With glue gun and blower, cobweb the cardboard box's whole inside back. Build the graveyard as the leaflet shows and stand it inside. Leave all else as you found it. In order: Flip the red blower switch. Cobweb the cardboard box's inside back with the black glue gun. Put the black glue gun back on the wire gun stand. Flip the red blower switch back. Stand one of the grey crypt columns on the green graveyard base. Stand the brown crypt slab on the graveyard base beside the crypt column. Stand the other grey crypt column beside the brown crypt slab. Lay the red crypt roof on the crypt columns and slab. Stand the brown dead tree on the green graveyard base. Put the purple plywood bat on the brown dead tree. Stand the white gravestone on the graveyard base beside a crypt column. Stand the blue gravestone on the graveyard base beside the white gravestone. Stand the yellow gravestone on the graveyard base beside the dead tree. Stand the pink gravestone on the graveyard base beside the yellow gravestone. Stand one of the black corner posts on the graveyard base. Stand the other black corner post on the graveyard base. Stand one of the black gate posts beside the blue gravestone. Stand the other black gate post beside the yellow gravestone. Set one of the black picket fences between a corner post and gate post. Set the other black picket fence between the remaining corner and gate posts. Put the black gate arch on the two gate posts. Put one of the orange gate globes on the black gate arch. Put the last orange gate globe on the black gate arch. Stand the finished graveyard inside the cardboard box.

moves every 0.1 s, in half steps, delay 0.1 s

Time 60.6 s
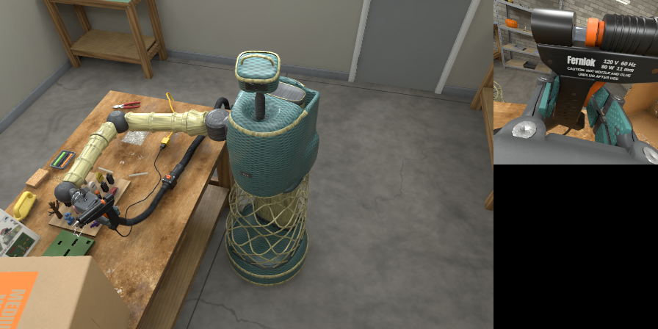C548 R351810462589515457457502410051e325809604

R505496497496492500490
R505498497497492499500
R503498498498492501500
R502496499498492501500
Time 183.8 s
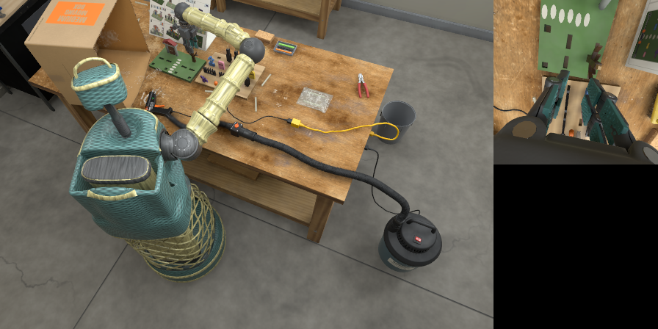C560 R403861645500600501559499581032e492796564

R540550410499516501500e568520444
R540550413500516500504e562524447
R535552425497514500500
R527552443497512500500
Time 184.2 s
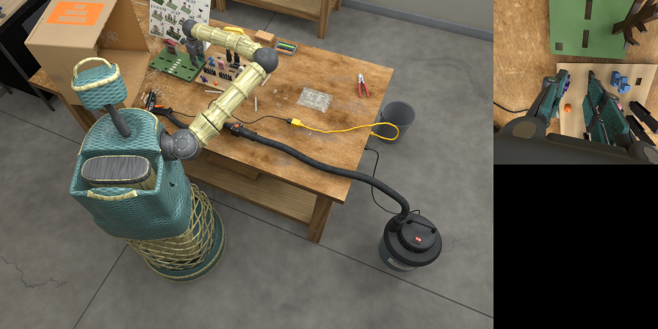C560 R410871629500600501567499574036e503800555

R516550464
R507542481500504500500
R503532492
R500520497e503516503
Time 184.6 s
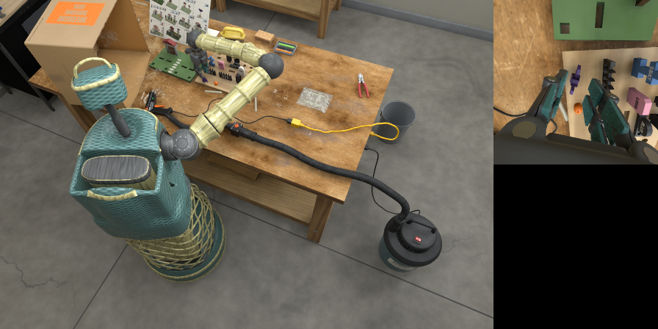C560 R414882622500600501570500571036e509804550

Re500510503
hold
hold
hold
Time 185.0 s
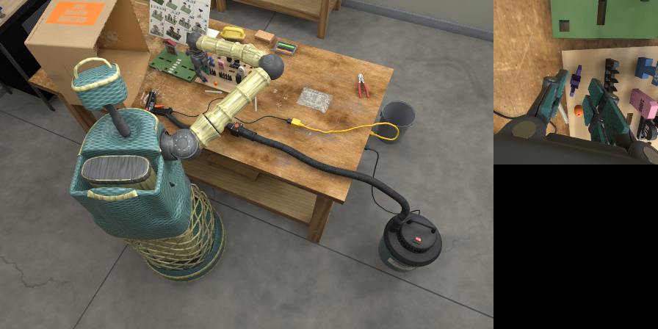C560 R414883622500600500570500571036e509805550

hold
R499512501
R497524500
R499536499
R499542499
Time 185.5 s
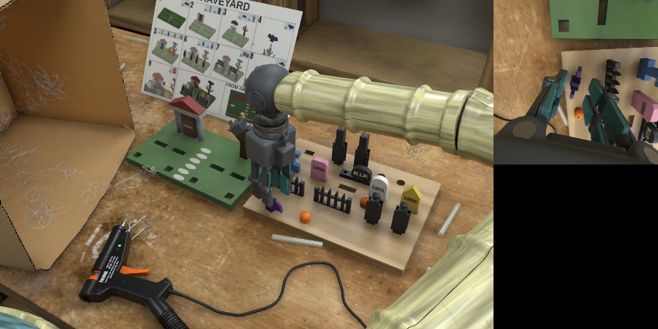C541 R507673432500600501576500565036e596594354

R499538499500498500500e500520508
R500528500
R500514500500500500500
hold
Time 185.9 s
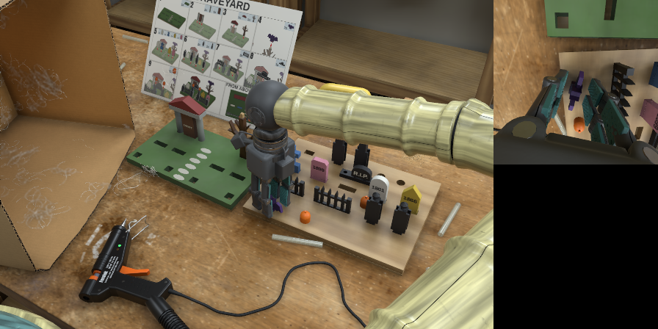C541 R507680432500600500575500566036e596596355

hold
R499498499500500500474
hold
hold
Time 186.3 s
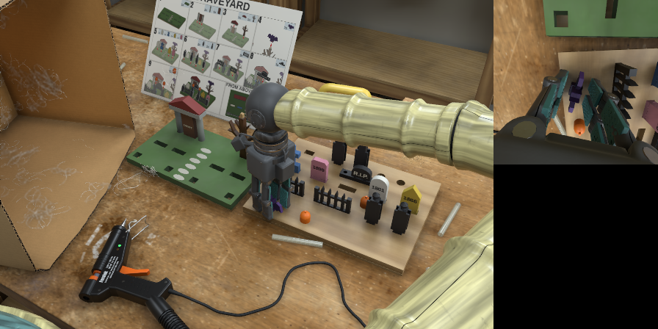C541 R507681432500600500575500566020e596597355

hold
hold
hold
R500490500
R500478500
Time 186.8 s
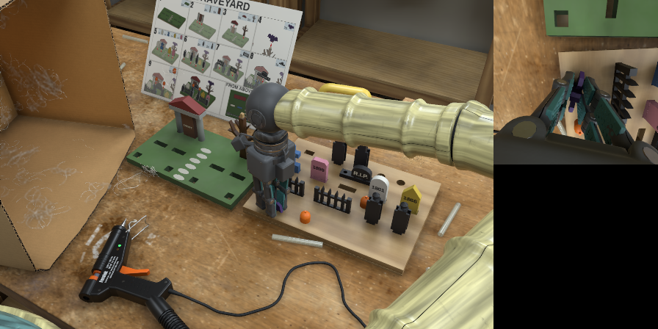C541 R507681432500600500575500566017e596597355

R499458501
R499442501e498480493
R495430509500498500500e494478497
R492428520500496500500e486474506
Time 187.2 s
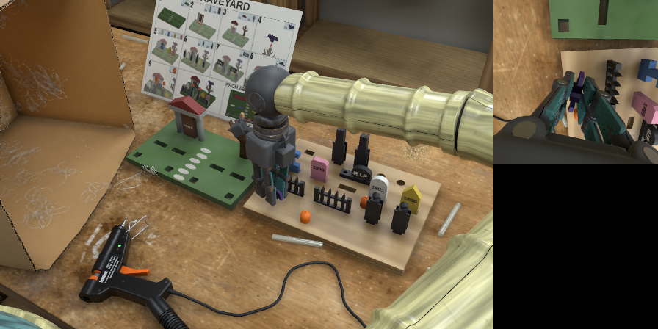C541 R507671432500600500575500566017e596593354

R484432543500492500500e474470522
R477440561499488499500e461474540
R471448577499484499500e450476552
R468452588500484500500e442478558
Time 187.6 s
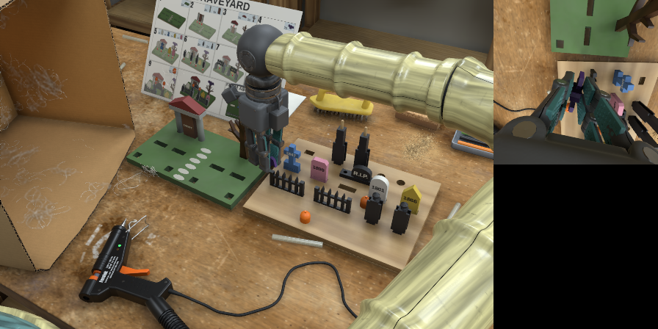C541 R503655445500600499569500572017e588586361

R465454594503482500500e438482559
R467456593503482500500e438490559
R469464584501484499500e440492554
R473474574501486499500e444494546
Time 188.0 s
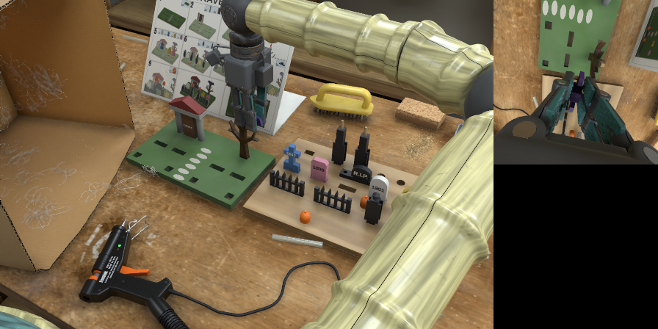C541 R496646464500600499559501580017e575583374

R480490556503490500500e460500533
R488504536503492500500e476506522
R496512516
R499514504
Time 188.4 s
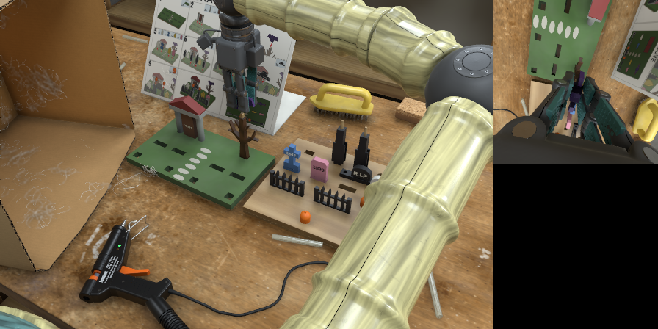C541 R493645473500600500554500584017e569584379

R500508500500500500500
hold
hold
R499502499
R499506499
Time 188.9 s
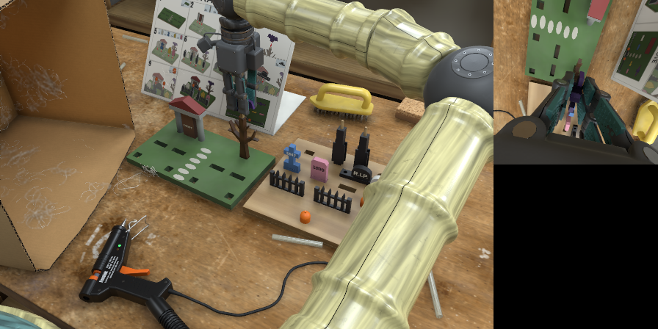C541 R493647473500600500554500584017e568584379

R500510497
R500512497
R499510499
R497510500
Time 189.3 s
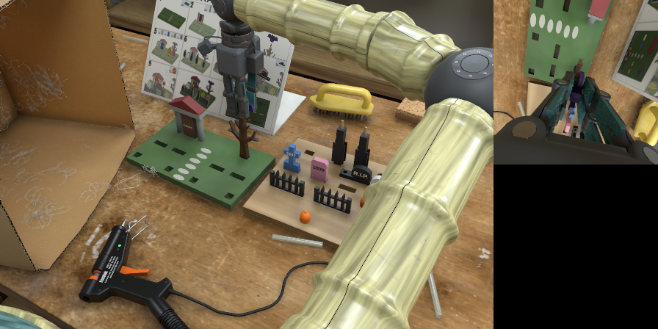C541 R493649472500600500554500584017e569585379

R497510500
R500512500
R500510500
hold
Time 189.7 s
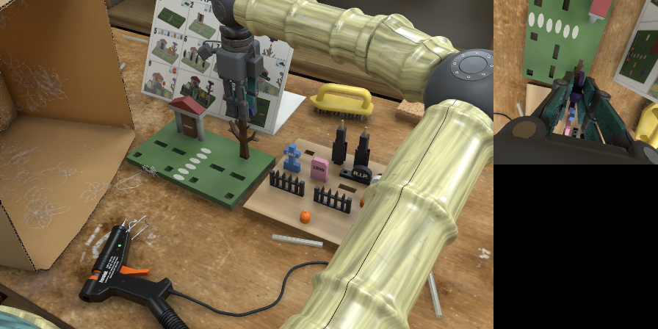C541 R493652473500600500554500584017e569586380

hold
hold
R499502499500500500515
hold
R500502500
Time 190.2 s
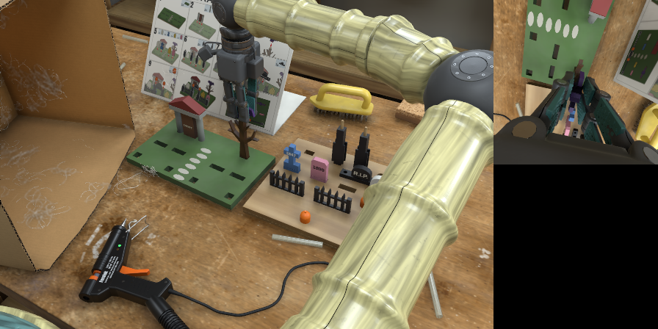C541 R493652472500600500554500584020e569586380

hold
hold
hold
R499494499
R499486499e501500499
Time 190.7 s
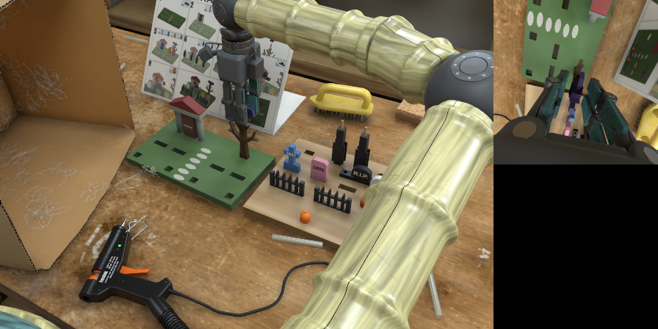C541 R493652472500600500554500584032e569586380

R500472500e500494497
R500456500e498486496
R508448494e503478489
R521454487e514482480
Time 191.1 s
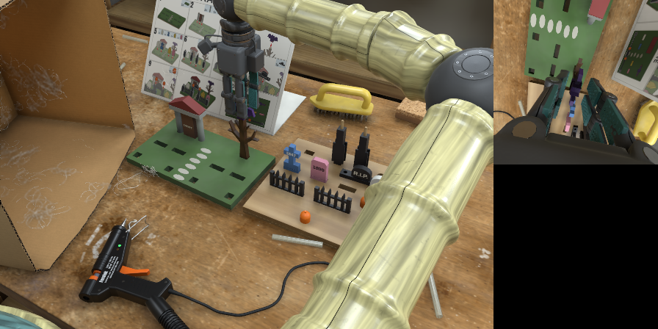C541 R493645472500600500554500584032e569583378

R543470478e532492470
R564494467500498500500e551504458
R580512460e563512449
R585524454500498500500e567518442
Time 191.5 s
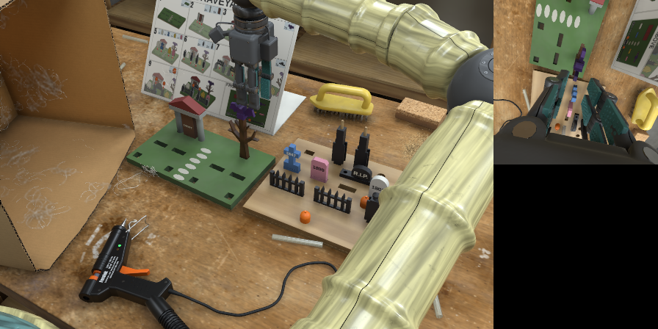C541 R502640468500600500554500584032e575582373

R588528454500498500500e567522439
R588528454500498500500e564528439
R589528453500496500497e562528435
R591528451e558526434
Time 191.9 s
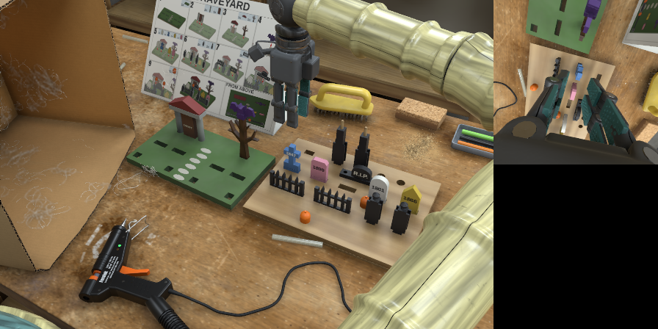C541 R523647457500600501552499585032e594589356

R587526453497498500500e552524434
R585528454499498499500e548526435
R580526457e544528437
R574522460500498500500
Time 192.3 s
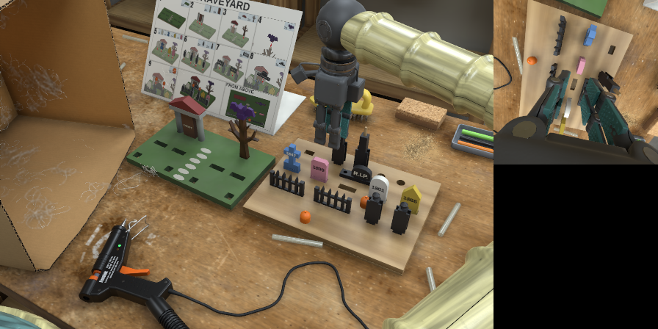C541 R542653447500600501551499586029e604595341

R567520465
R557518469
R546516475
R536516479
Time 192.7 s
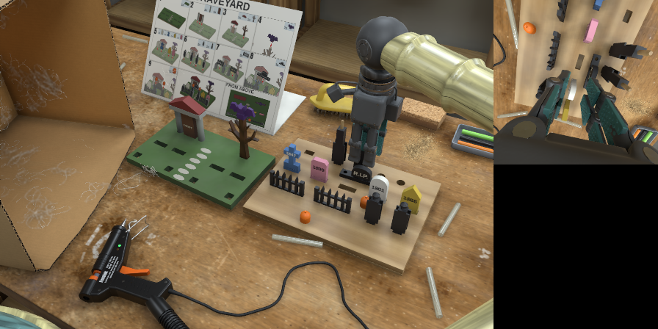C541 R555657441500600501550499587029e610598333

R528518485
R518518490e508516489
R508518494
R501516499
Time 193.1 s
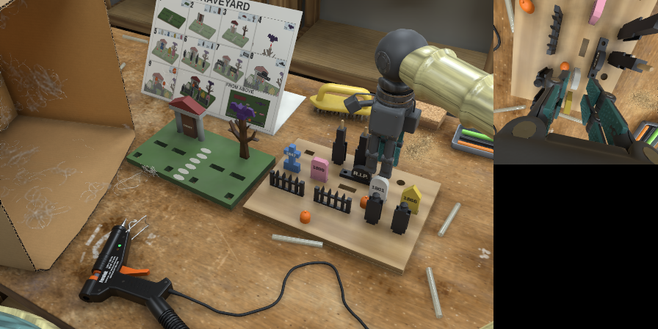C541 R562661437500600501550500587029e613601327

R500510500
hold
hold
hold
